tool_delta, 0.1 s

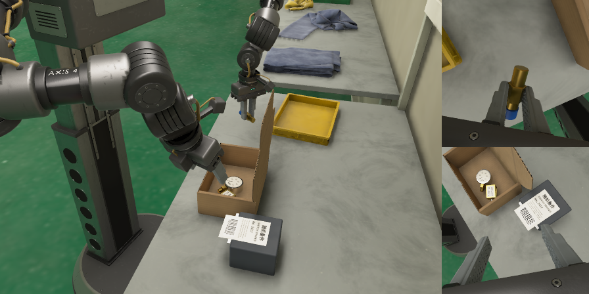R -29 475 608, 28 89 37, 80 1 -60, 69. L 91 622 1102, 1 100 0, -85 1 -53, 19. Base. Camera 750, 0 57 82, 100 0 0

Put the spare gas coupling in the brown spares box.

R500500500 L541545498500500486491 B500500500
